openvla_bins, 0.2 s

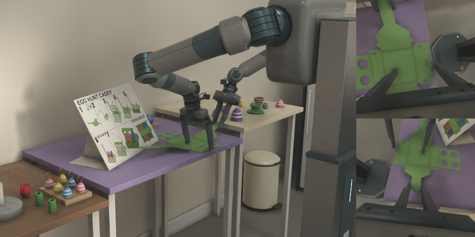R 186 32 2229, -35 93 -12, -72 -18 67, 34. L 94 111 2068, 17 91 37, 72 14 -68, 128. Base. Camera 661, 0 -97 -26

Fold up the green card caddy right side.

115 112 110 128 128 128 64 128 128 128 128 128 128 255 128 128 128
